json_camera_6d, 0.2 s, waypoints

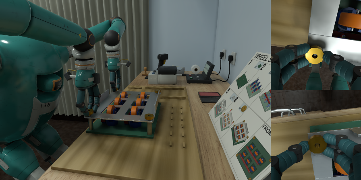R -160 70 606, 0 95 31, 28 -30 91, 19, tips 0 -18 145, 12 19 146, -12 17 146. L -100 -12 868, 3 95 30, -12 30 -95, 18, tips 0 18 145, 12 -17 146, -12 -17 146. Base. Camera 1083, -4 -96 -29
{"right": {"position": [-0.160, 0.070, 0.606], "rotation": [-0.960, -0.087, 0.266, 0.280, -0.298, 0.913], "gripper": 0.019, "thumb": [0.000, -0.018, 0.145], "index": [0.012, 0.019, 0.146], "middle": [-0.012, 0.017, 0.146]}, "left": {"position": [-0.100, -0.012, 0.868], "rotation": [0.993, 0.010, -0.119, -0.117, 0.298, -0.947], "gripper": 0.018, "thumb": [0.000, 0.018, 0.145], "index": [0.012, -0.017, 0.146], "middle": [-0.012, -0.017, 0.146]}, "base": [0.000, 0.000, 0.000]}

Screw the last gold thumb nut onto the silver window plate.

{"right": {"position": [-0.160, 0.071, 0.606], "rotation": [-0.692, -0.227, 0.686, 0.722, -0.226, 0.654], "gripper": 0.004, "thumb": [0.000, 0.005, 0.134], "index": [0.012, 0.001, 0.139], "middle": [-0.012, 0.001, 0.140]}, "left": {"position": [-0.101, -0.011, 0.868], "rotation": [0.801, 0.150, -0.580, -0.597, 0.267, -0.756], "gripper": 0.003, "thumb": [0.000, -0.001, 0.136], "index": [0.012, -0.003, 0.141], "middle": [-0.012, -0.001, 0.140]}, "base": [0.000, 0.000, 0.000]}
